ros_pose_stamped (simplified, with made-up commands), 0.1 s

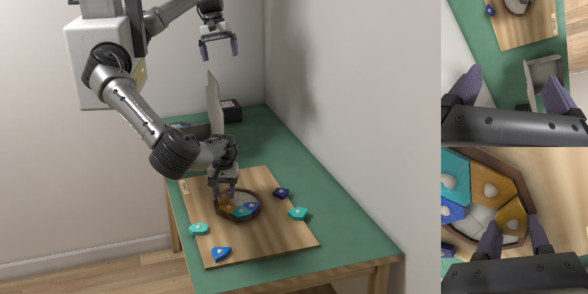R 368 -217 56, 0 0 -100, -99 11 0, 42. L 369 10 456, 13 -24 -96, -96 20 -18, 94. Base. Camera 437 -1509 877, -5 89 -45, 100 3 -5
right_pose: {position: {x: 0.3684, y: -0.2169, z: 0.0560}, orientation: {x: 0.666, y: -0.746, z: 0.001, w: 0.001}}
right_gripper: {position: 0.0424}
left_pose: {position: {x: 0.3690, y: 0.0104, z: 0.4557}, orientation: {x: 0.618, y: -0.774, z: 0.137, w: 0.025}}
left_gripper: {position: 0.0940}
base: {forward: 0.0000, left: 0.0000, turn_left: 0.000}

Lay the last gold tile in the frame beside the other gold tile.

right_pose: {position: {x: 0.3675, y: -0.2171, z: 0.0508}, orientation: {x: 0.667, y: -0.745, z: 0.001, w: 0.001}}
right_gripper: {position: 0.0339}
left_pose: {position: {x: 0.3688, y: 0.0101, z: 0.4554}, orientation: {x: 0.618, y: -0.774, z: 0.137, w: 0.025}}
base: {forward: -0.0002, left: -0.0001, turn_left: 0.000}
